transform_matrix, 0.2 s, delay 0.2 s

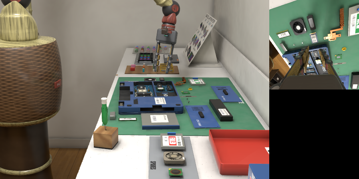R 615 253 86, -9 -26 -96, 99 2 -10, 36. Base. Camera 939 -1521 511, -24 93 -28, 97 25 -1
matrix: -0.047 0.994 -0.095 0.615 0.966 0.021 -0.257 0.253 -0.253 -0.104 -0.962 0.086; gripper: 0.036
base: 0.000 0.000 0.000

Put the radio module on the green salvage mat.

matrix: 0.500 0.821 -0.275 0.633 0.777 -0.566 -0.275 0.193 -0.381 -0.076 -0.921 0.096; gripper: 0.033
